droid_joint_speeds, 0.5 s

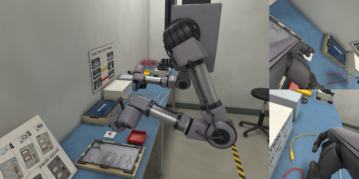R joints -5 17 102 -19 -93 112, 394 -472 889, 29 -1 -96, -27 -96 -8, 11, tips 15 28 109, 22 64 110, 5 44 74, -11 40 66, -27 38 59. L joints -32 12 138 52 -63 63, 311 120 985, 4 -97 -23, -81 -17 57, 96, tips 15 12 123, 26 -105 124, 5 -106 125, -16 -106 122, -40 -102 103. Torso joints 546. Base. Camera 3 915 1440, 27 -90 -35, -96 -28 -3

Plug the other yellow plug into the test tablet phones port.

[0.03, 0.16, -0.25, 0.16, 0.23, 0.06, 1.00, 0.001, 0.005, -0.005, -0.002, -0.017, -0.004, 0.000, 0.000, 0.000, 0.000, 0.001, -0.002, 0.000, 0.000, 0.000, 0.00, 0.00, 0.00, 0.00, 0.00, 0.00, 0.00, 0.000, 0.000, 0.000, 0.000, 0.000, 0.000, 0.000, 0.000, 0.000, 0.000, 0.000, 0.000, 0.000, 0.000, 0.000, 0.000, 0.000, 0.000, 0.000]
